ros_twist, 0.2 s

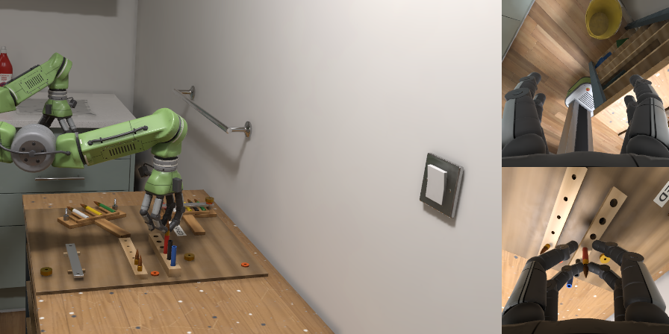R 614 -266 97, 1 -1 -100, 86 50 0, 20, tips 18 -18 146, 18 18 147, -18 10 143, -18 -9 143. L 423 440 125, 0 0 -100, 68 -73 0, 126, tips 18 74 147, 18 -74 147, -18 -74 147, -18 74 147. Base. Camera 226 -1740 701, 37 89 -27, 93 -36 9

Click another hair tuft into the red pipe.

right_twist: {linear: {x: 0.002, y: -0.003, z: 0.020}, angular: {x: 0.00, y: 0.00, z: 0.00}}
right_gripper: {position: 0.020}
right_thumb: {thumb_x: 0.000, thumb_y: 0.000, thumb_z: 0.000}
right_index: {index_x: 0.000, index_y: 0.000, index_z: 0.000}
right_middle: {middle_x: 0.000, middle_y: 0.000, middle_z: 0.000}
right_ring: {ring_x: 0.000, ring_y: 0.000, ring_z: 0.000}
left_twist: {linear: {x: 0.002, y: -0.002, z: 0.000}, angular: {x: 0.00, y: 0.00, z: 0.00}}
left_gripper: {position: 0.126}
left_thumb: {thumb_x: 0.000, thumb_y: 0.000, thumb_z: 0.000}
left_index: {index_x: 0.000, index_y: 0.000, index_z: 0.000}
left_middle: {middle_x: 0.000, middle_y: 0.000, middle_z: 0.000}
left_ring: {ring_x: 0.000, ring_y: 0.000, ring_z: 0.000}
cmd_vel: {linear: {x: 0.000, y: 0.000}, angular: {z: 0.00}}
